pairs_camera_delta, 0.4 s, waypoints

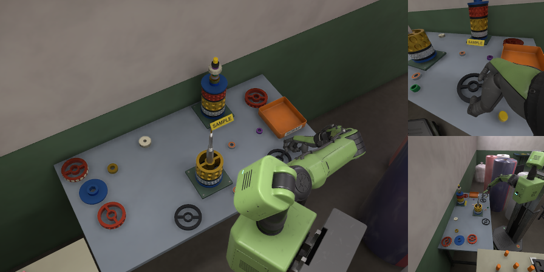R 368 89 1834, -45 79 42, -59 -62 52, 27, tips 16 18 107, 16 75 107, 6 44 74, -10 40 66. Base. Camera 1590, 2 -58 -81

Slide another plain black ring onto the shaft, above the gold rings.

position x=-31 y=-2 z=+16 rotation rx=+4.0 ry=+2.1 rz=-1.3 grip=-1 thumb thumb_x=+0 thumb_y=+1 thumb_z=+0 index index_x=+0 index_y=+0 index_z=+0 middle middle_x=+0 middle_y=+0 middle_z=-1 ring ring_x=+0 ring_y=+0 ring_z=+0 | base forward=+0 left=+0 turn_left=+0.0
